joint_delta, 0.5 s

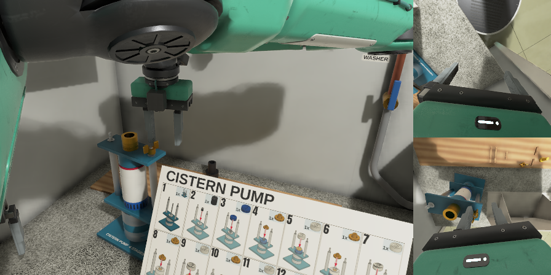R joints 56 74 -73 127 73 -83 -95, 423 -350 1070, 0 0 -100, -53 -85 0, 46. L joints 13 10 -54 116 18 -115 61, 347 3 942, 0 0 -100, 0 100 0, 110. Torso joints 836. Base. Camera -203 -198 1402, 83 -32 -46, -36 -93 0

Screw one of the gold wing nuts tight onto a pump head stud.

R478541496559485518524500 L500500500501500500500500 B500500500
